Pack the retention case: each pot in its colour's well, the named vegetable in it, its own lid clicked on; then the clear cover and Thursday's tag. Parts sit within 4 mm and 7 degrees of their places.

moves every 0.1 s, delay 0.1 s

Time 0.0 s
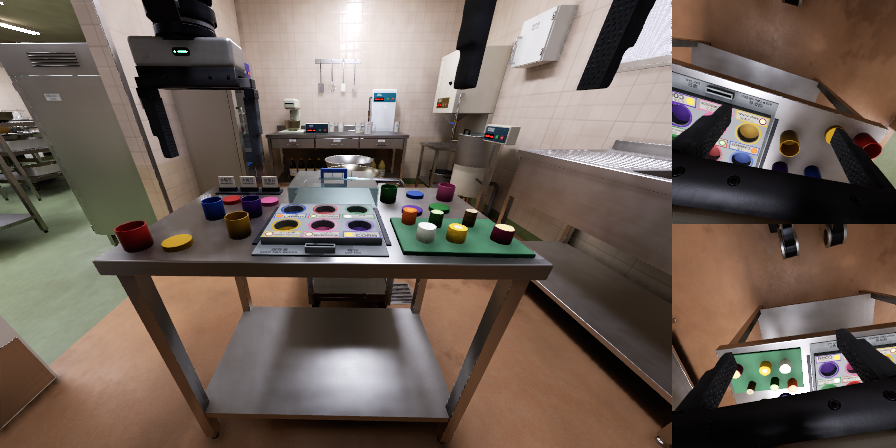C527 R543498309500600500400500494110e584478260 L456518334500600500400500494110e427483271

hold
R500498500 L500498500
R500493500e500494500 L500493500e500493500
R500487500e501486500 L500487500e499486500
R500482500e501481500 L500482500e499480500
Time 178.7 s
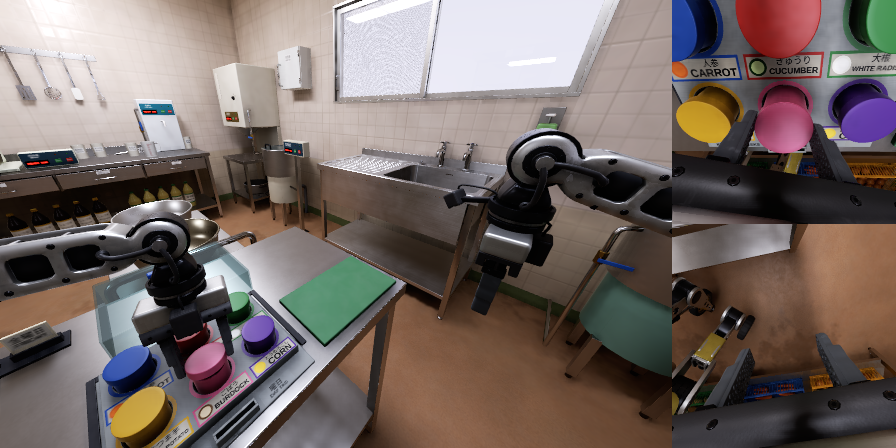C527 R560570318500600500566500575069e615536277 L447594307510598485585500552058e384537271

L501501499505500503500e499496499
L501502500505500503500
L500504500505500503500
L499505501506500504500
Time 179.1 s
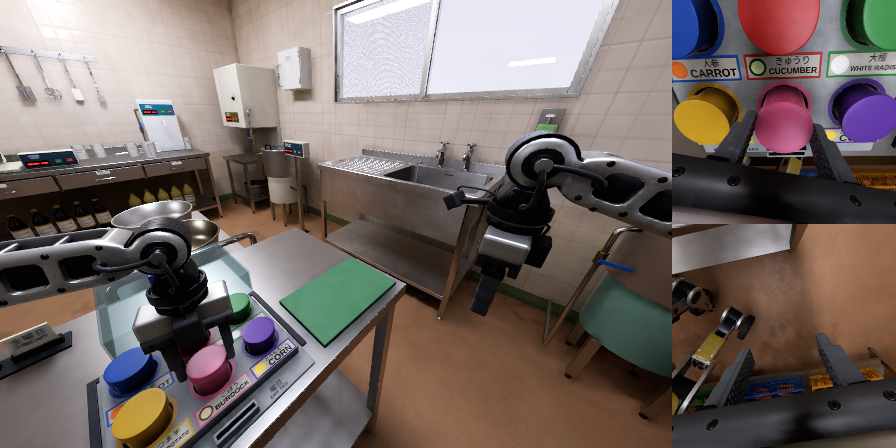C527 R560571318500600500566500575069e615536277 L447596306505600493585500552058e384537271

L499503501507500504500
L500502501505500503500
hold
hold
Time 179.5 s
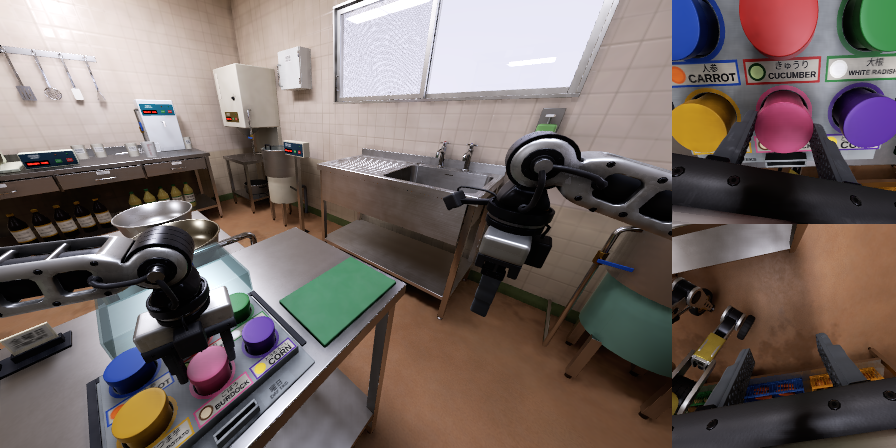C527 R560571318500600500566500575069e615536277 L447597307500600500585500552058e384537271

hold
L500503500
L500506500
L500507499
L500509499
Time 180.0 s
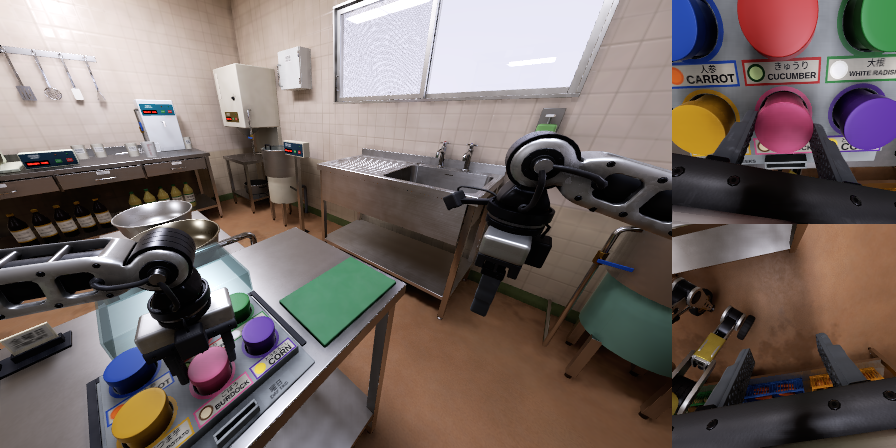C527 R560571318500600500566500575069e615536277 L447598307500600500585500552058e384537272

L500511499
L500512499
hold
L500511499
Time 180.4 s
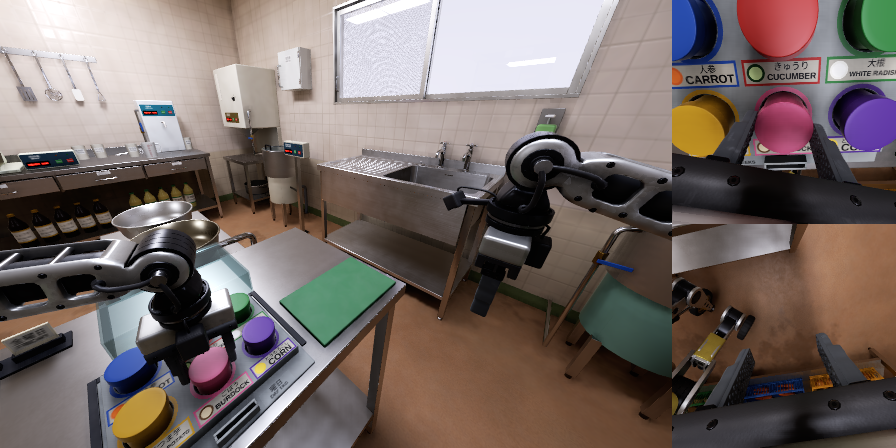C527 R560571318500600500566500575069e615536277 L447598307500600500585500552058e384538272

L500507499
L499503499499500500511
L499502500
L500499500
hold
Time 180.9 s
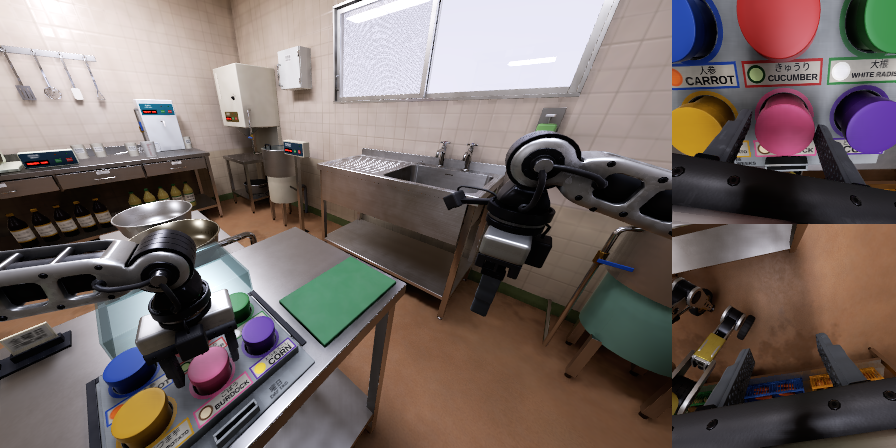C527 R560571318500600500566500575069e615536276 L447599307500600499585500552069e385538272

hold
hold
L500494500
L499487501500501500500
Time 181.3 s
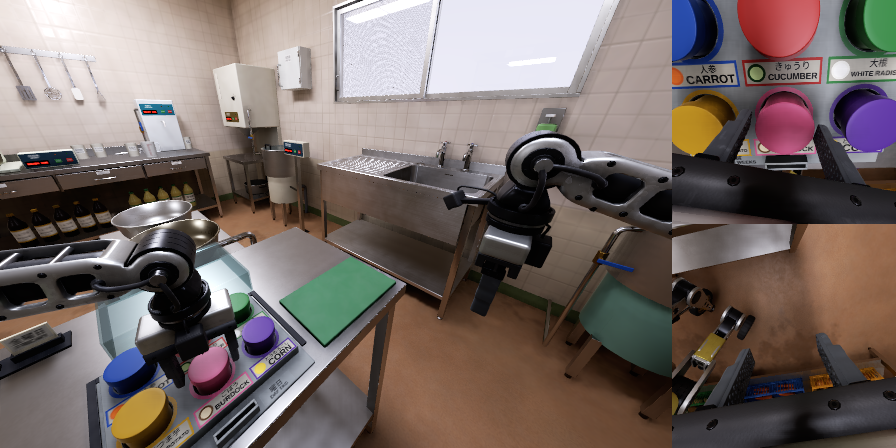C527 R560571318500600500566500575069e615536276 L447598307500600499585500552069e385538271

L495480506500505500500
L489477513500509500472
L483482519500513500500e497491495
L480489523500516500500
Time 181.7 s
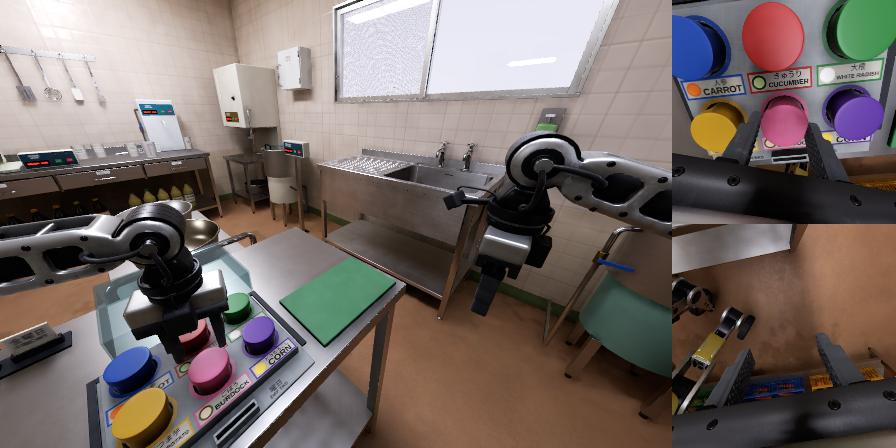C527 R560571318500600500566500575069e615536277 L444590311500600500590500543041e384535271

L479492524500517500500
L479493524500518500500
L479494524500518500500
L479494524500518500500
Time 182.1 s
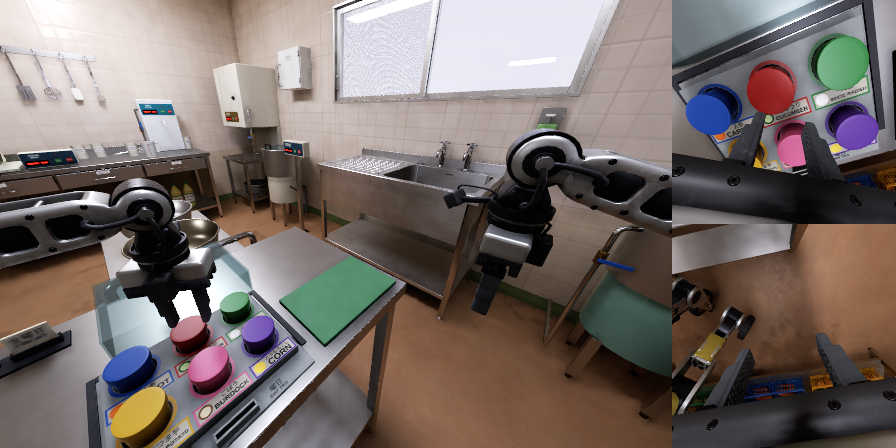C527 R560570318500600500566500575069e615536277 L434585321500600499598500518041e384533270

L478494523501517500500
L478494523501517500500
L479494524500518501500
L479494524500518501500
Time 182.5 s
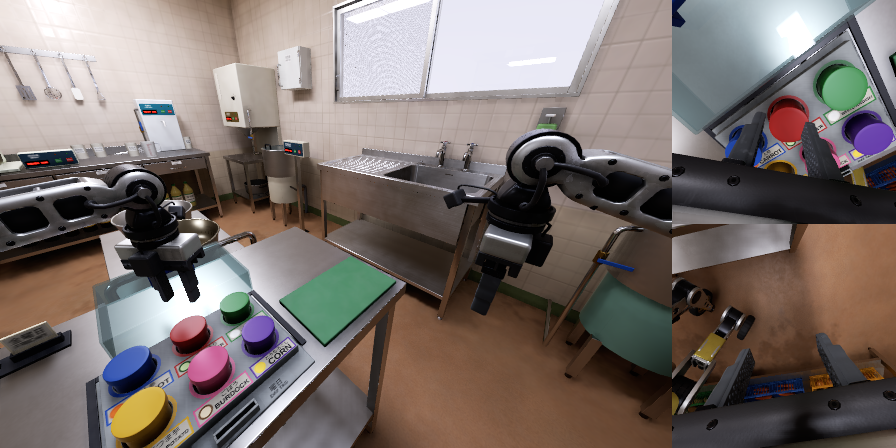C527 R560570318500600500566500575069e615536277 L425583332501600500600499492041e385533271

L479494524501518500500
L479493524501518500500
L479493524500518500500
L479493524500518500500
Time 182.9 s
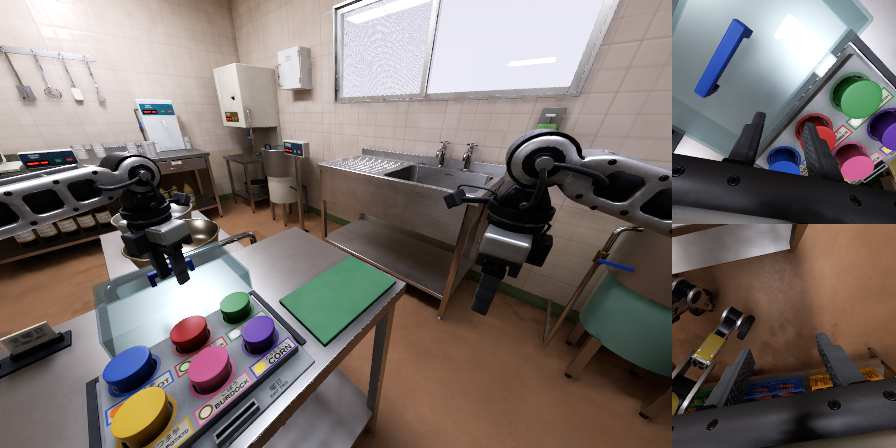C527 R560570318500600500566500575069e615536277 L416580342500600500594500465041e388532275

L479494524501518501500
L479495524501517501500
L480496523500516500500
L482498520500515500500
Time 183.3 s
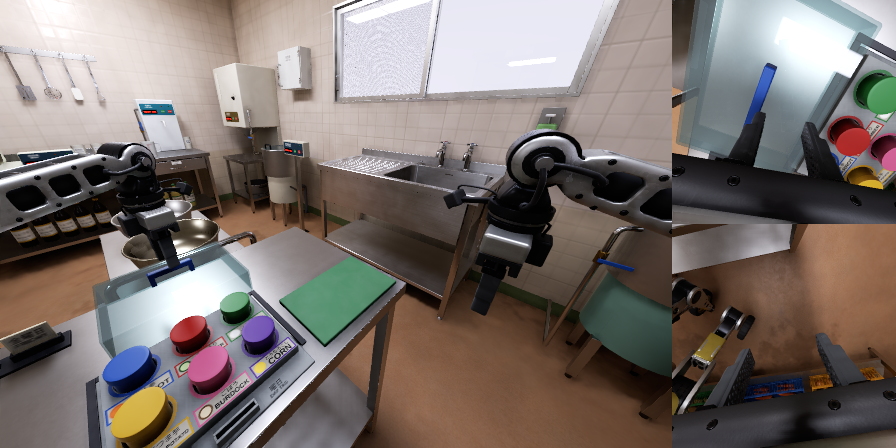C527 R560570318500600500566500575069e615536277 L405577354500600500580499440041e397531283

L487502514500511501500
L492504508501506501500
L497503503501503500500
L499501501
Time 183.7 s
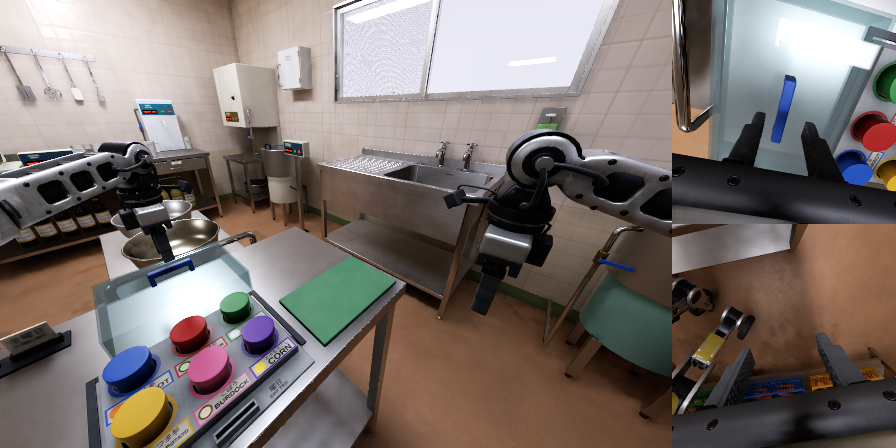C527 R560570318500600500566500575069e615536277 L401578358500600500572500431041e401531287

hold
hold
L499507499
L498515499
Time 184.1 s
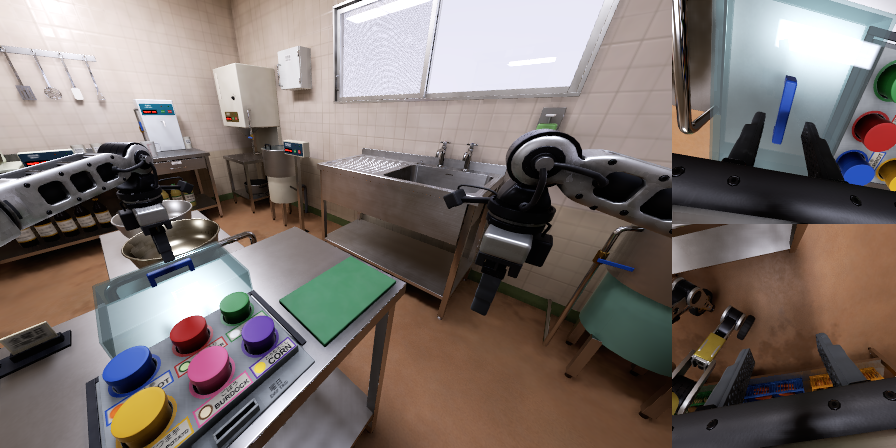C527 R560570318500600500566500575069e615536277 L401579358500600500572500431041e400532286

L499523500
L500525500
L500520500
L500512500
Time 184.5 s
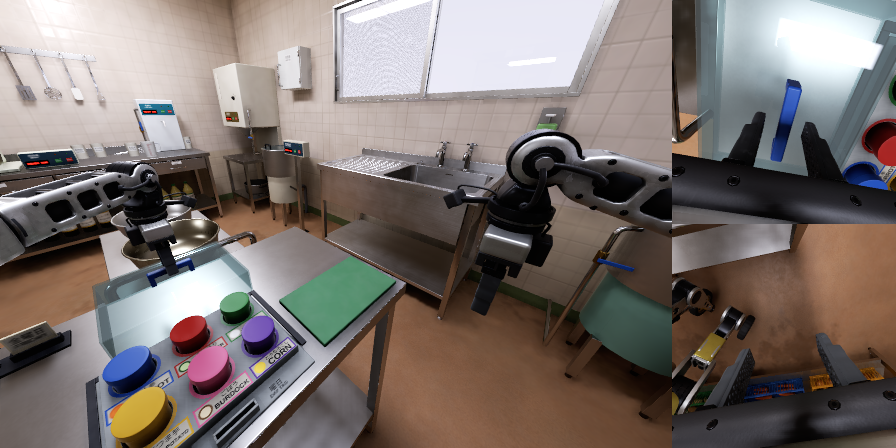C527 R560570318500600500566500575069e615536277 L401589358500600500572500431041e399536286

L500506499
L500503500
hold
L500500500
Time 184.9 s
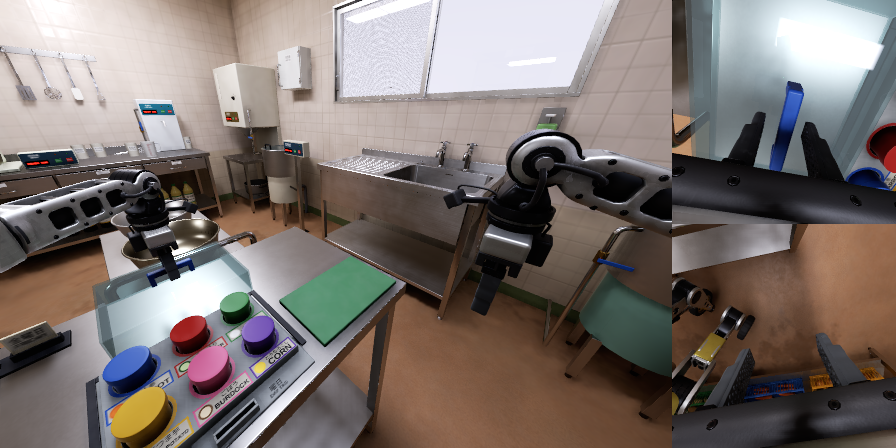C527 R560570318500600500566500575069e615536277 L401591358500600500572500431041e399537286

hold
L500500500500500500460
hold
hold
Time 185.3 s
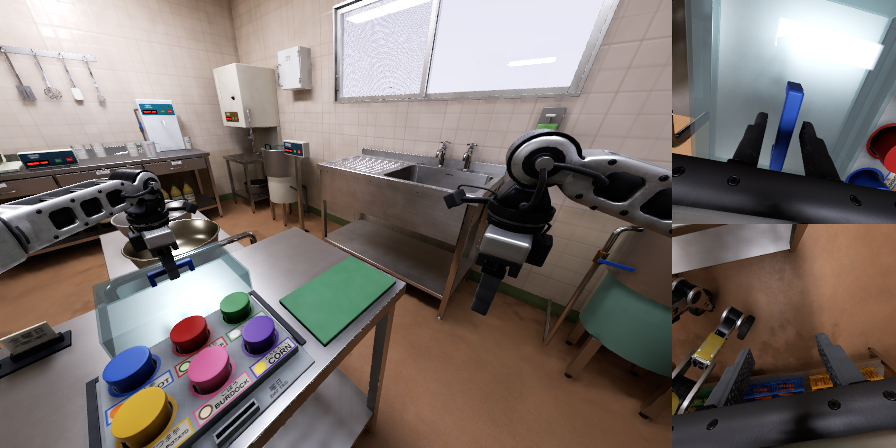C527 R560570318500600500566500575069e615536277 L401591358500600500572500431013e399537286

hold
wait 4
L500493500
L500484500
L501468499
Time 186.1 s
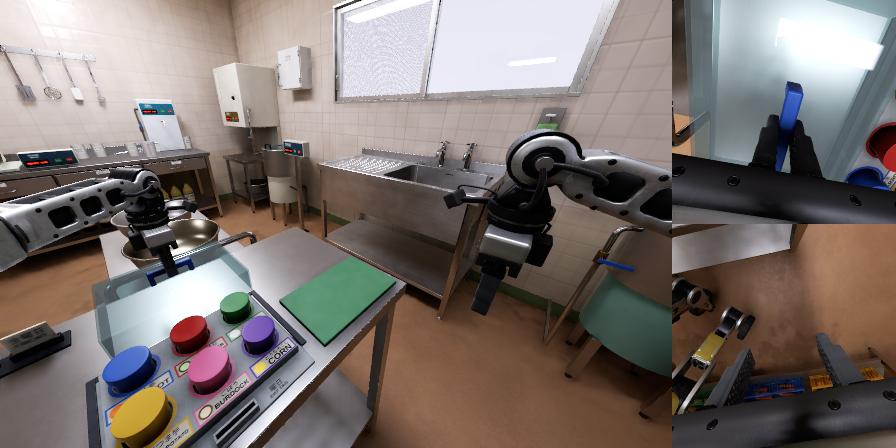C527 R560570318500600500566500575069e615536276 L401589358500600500572500431013e399537286

L505456495
L514455486
L522463475e482482481
L529476466e478488478
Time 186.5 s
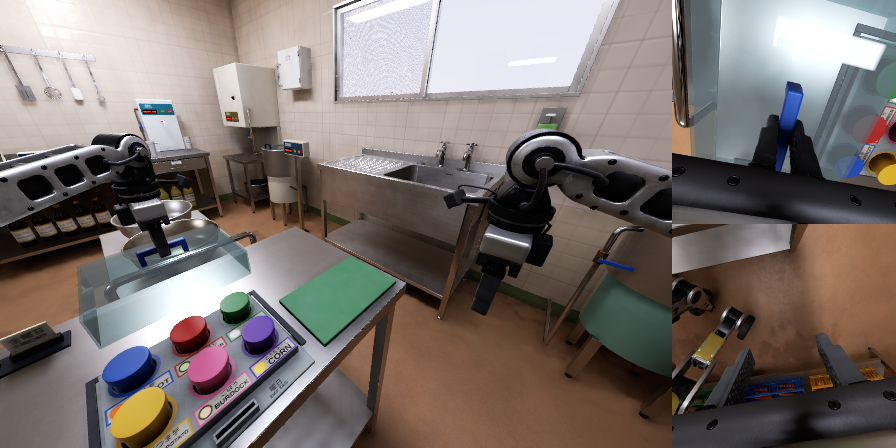C527 R560570318500600500566500575069e615536276 L405572354500600500572500431013e398530284

L534488461e479495479
L536496459
L536498459
L537499458499500500500
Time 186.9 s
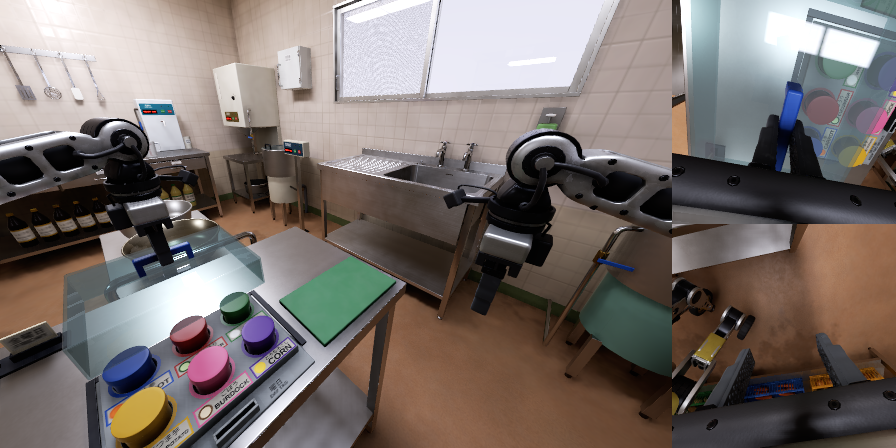C527 R560570318500600500566500575069e615536277 L422568335500600501572501431013e387527273

L537500459
L535501461
L531501465
L523502475
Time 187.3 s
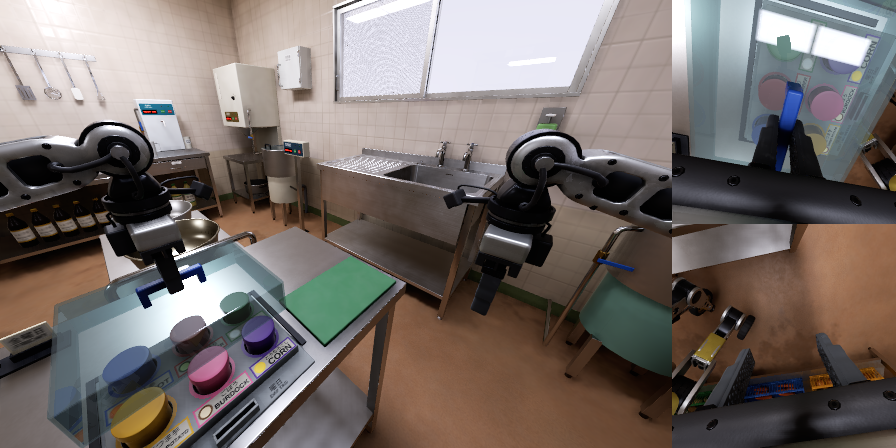C527 R560570318500600500566500575069e615536277 L435568320499600500572501431013e385527270

L514503485
L507502493
hold
hold
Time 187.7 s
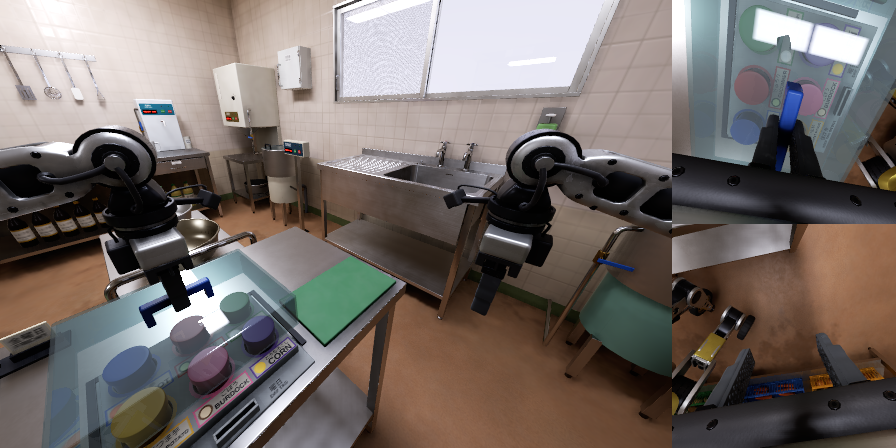C527 R560570318500600500566500575069e615536277 L440569314499600500572500431013e385527270

hold
L500504499
L500511499e498502498
L500520499e496506497
L500526499e497508498
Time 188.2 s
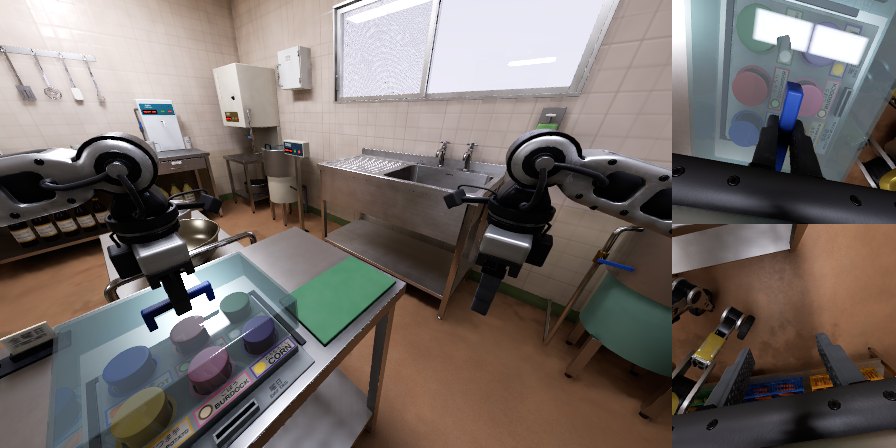C527 R560570318500600500566500575069e615536277 L440572314500600500572500431013e384528269

L500527499
L500524500
L501519500
L500515500
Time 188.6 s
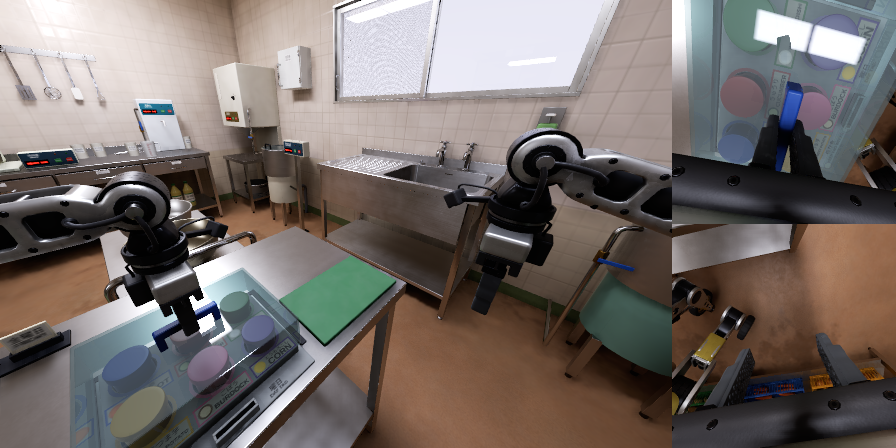C527 R560570318500600500566500575069e615535277 L440583313500600500572500431013e383532269

L500509500
L500505500
hold
L500501500500500499510
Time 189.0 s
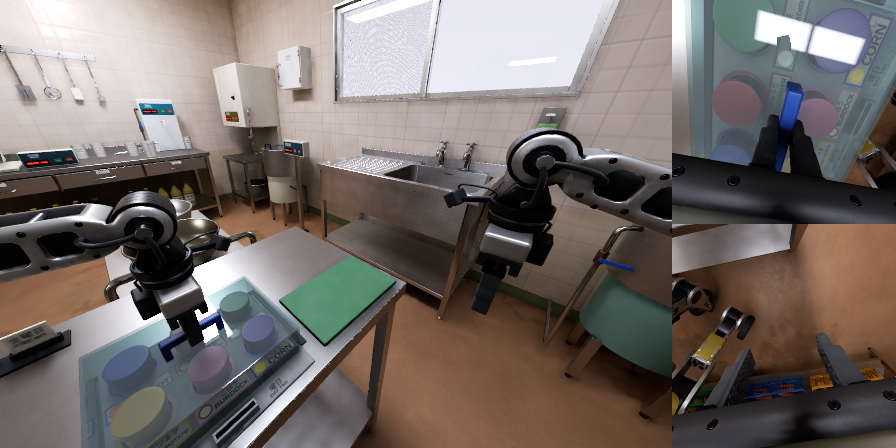C527 R560570318500600500566500575069e615535277 L440589313500600500572500431013e383534269

L500501500500500500507
hold
hold
hold
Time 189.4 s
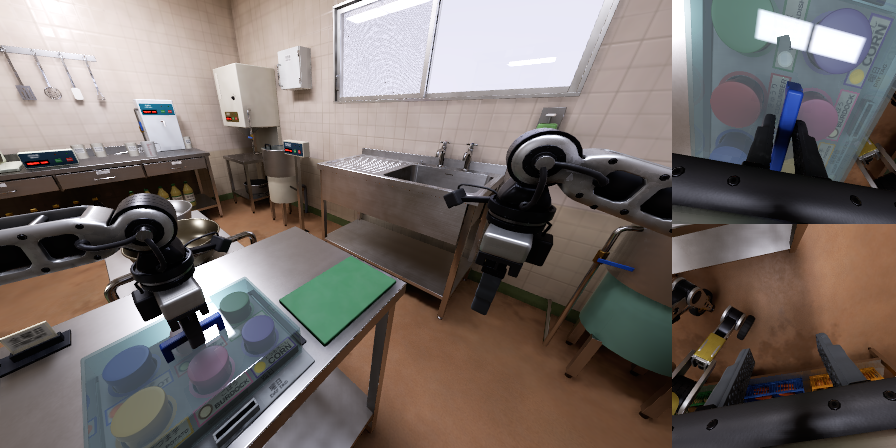C527 R560570318500600500566500575069e615536277 L440589314500600500572500431020e383534269

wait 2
L500493500
L500485500
L497473499500498500500
L491467499500496500540
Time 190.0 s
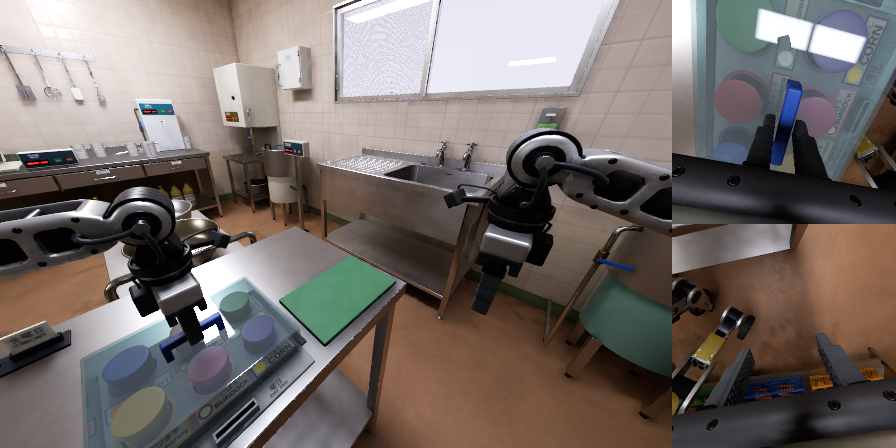C527 R560570318500600500566500575069e615536277 L440584313500600500572500431020e383532269

L479476499500490500540
L466491498500485500540
L460500498500482500512
L459503497500482500500
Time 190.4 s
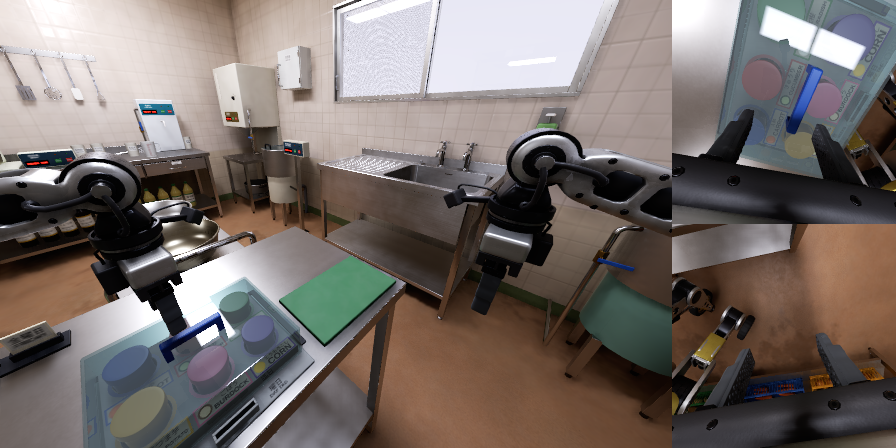C527 R560570318500600500566500575069e615536277 L431576313500600500581500442065e380531263

L460505497500482500500e487503473
L460504498500482500500
L460504498500482500500
L460504498500482500500
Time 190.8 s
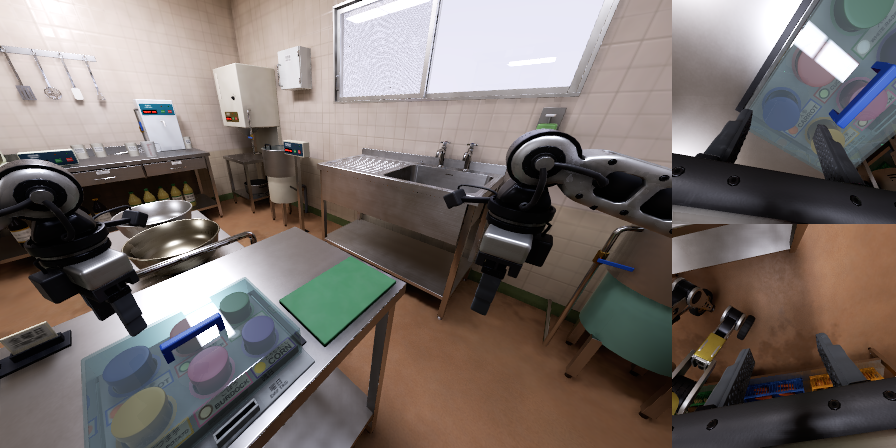C527 R560570318500600500566500575069e615536277 L413578312500600500594500467068e374533252

L460504498500482500500
L460504498500482501500
L460504498500482501500
L460503498500482500500
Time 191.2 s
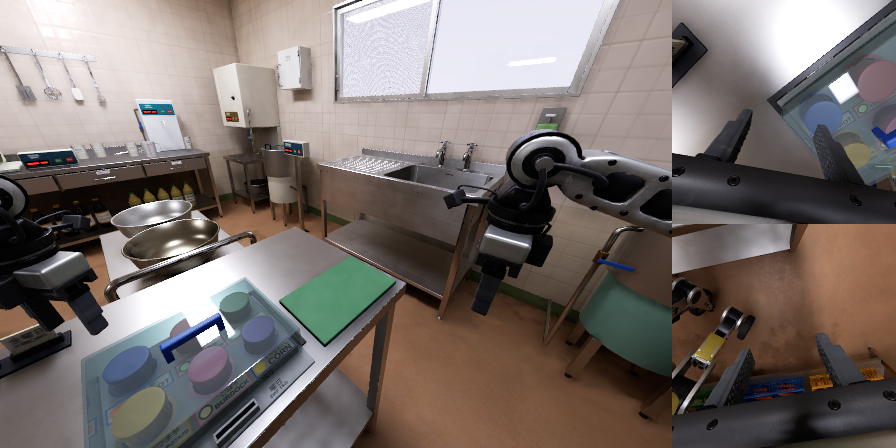C527 R560570318500600500566500575069e615536277 L395580311500600500600500494068e371536244

L460503497500482500500
L460504497500483500500
L460504498500483501500
L460504498500482501500
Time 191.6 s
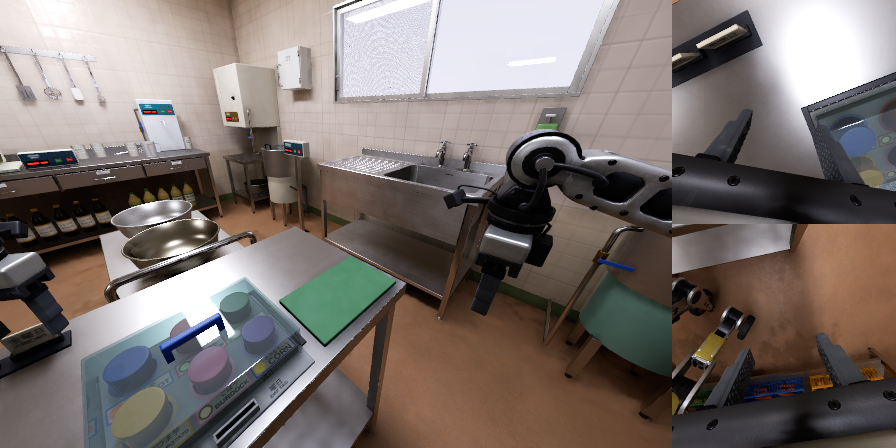C527 R560570318500600500566500575069e615536277 L375581310501600500597499524068e370537238

L460504498500482500500
L460504498500482500500
L460504498500482501500
L461504498500482501500
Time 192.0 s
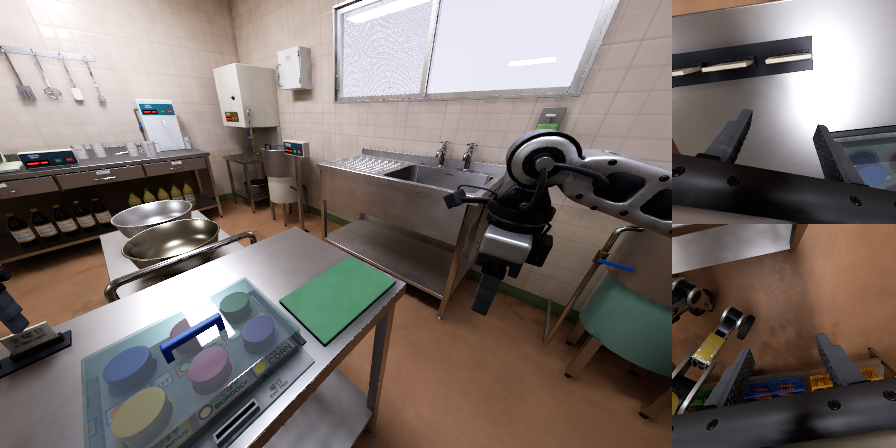C527 R560570318500600500566500575069e615536277 L357583309501600500586500550068e370538239

L463505498500483500500
L466506499500485500500
L476508499500490501500e502497508
L486508499500494501500
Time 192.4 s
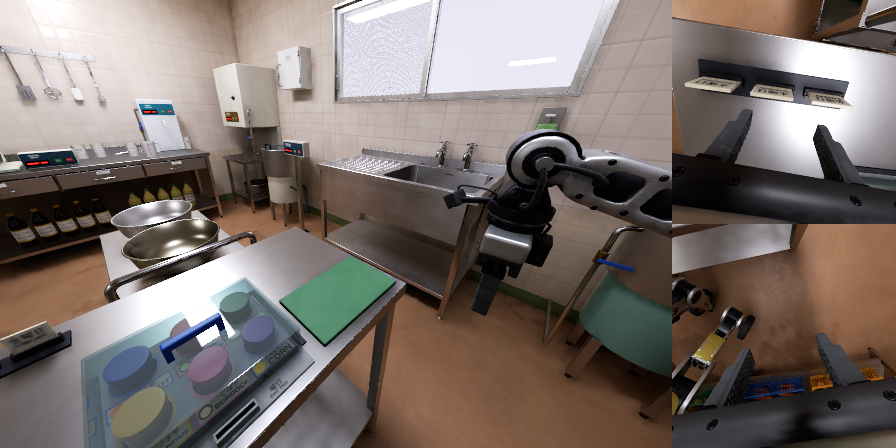C527 R560570318500600500566500575069e615535277 L342586308501600500571500570068e371537243

L494504499
hold
hold
L500507500
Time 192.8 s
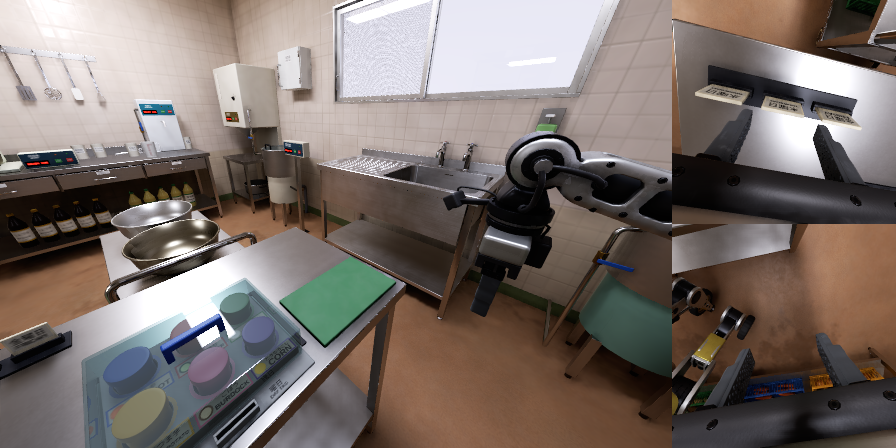C527 R560571318500600500566500575069e615536276 L339588308500600500569500572068e371538243

L499515500
L499522499
L500524499
L500519500
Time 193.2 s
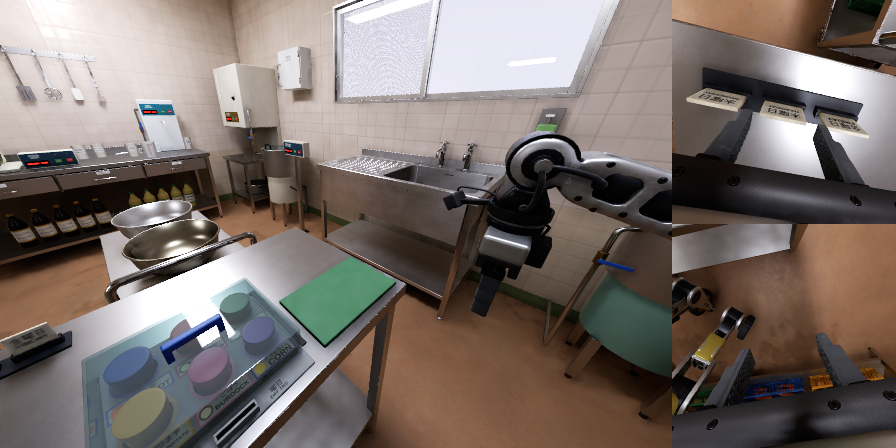C527 R560571318500600500566500575069e615536276 L339595308500600500569500572068e371540243

L500512501
L500506501
L500502500
hold
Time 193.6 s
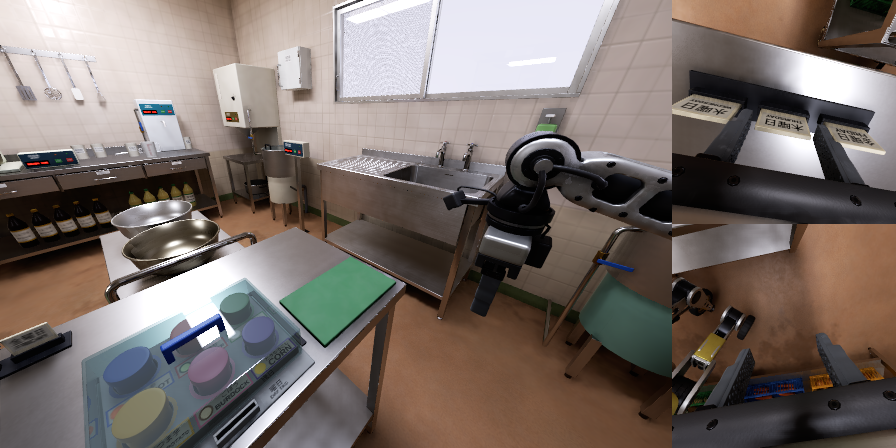C527 R560571318500600500566500575069e615536276 L339600308500600500569500572068e371540243

hold
L500500500500500500480
hold
hold
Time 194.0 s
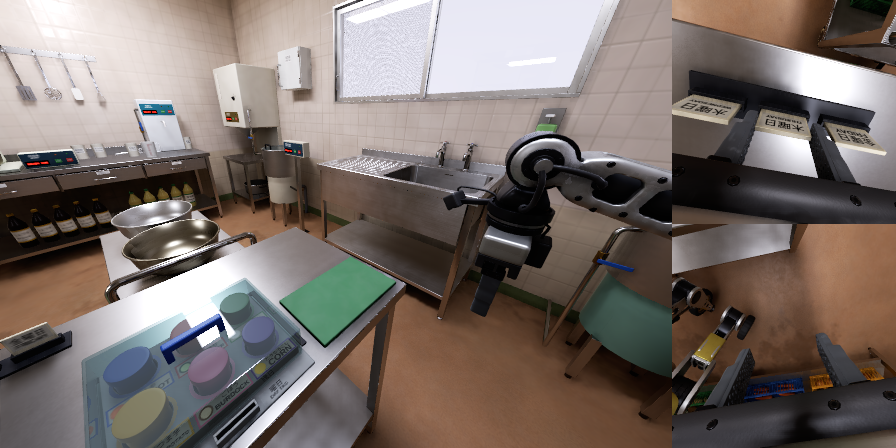C527 R560571318500600500566500575069e615536276 L339600308500600500569500572055e371540243

hold
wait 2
L500494500
L500485500
L500471500
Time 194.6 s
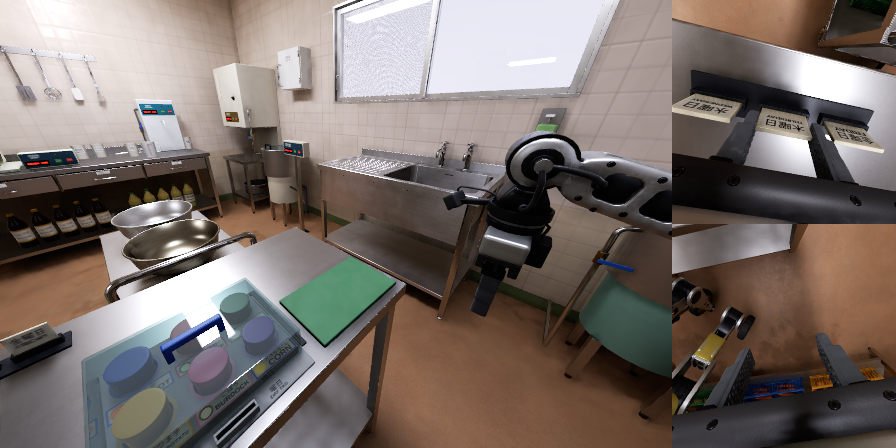C527 R560571318500600500566500575069e615536276 L339598308500600500569500572055e371540243

L501460500
L504453499
L508450499
L515450498500500500500
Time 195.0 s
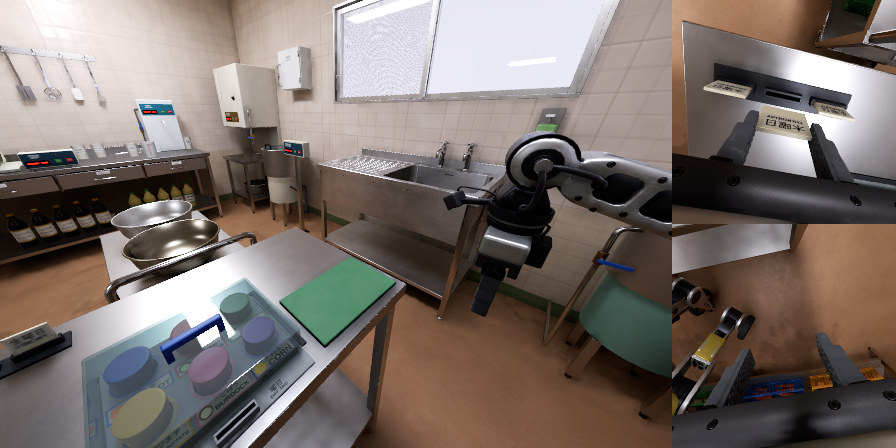C527 R560571318500600500566500575069e615536276 L340580308500600500569500572055e371537243

L522454497
L533465495
L542476495
L548488494
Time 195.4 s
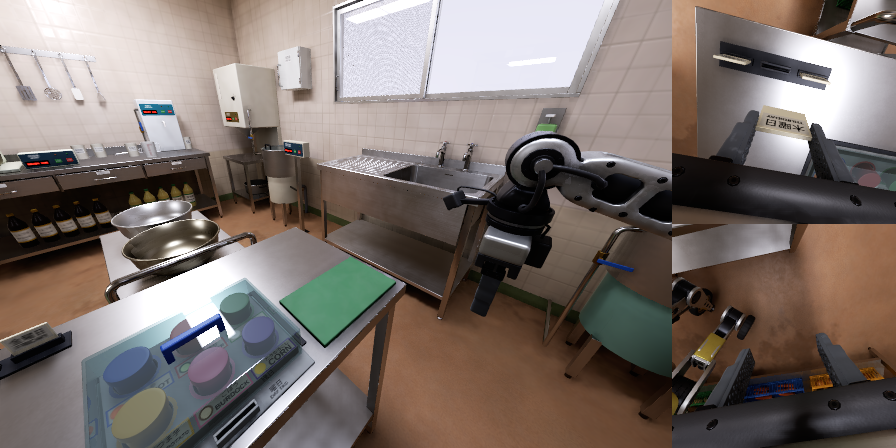C527 R560571318500600500566500575069e615536277 L352562306499600500569500572055e371534242

L552496494
L553501493
L553502494
L553501494e501497498
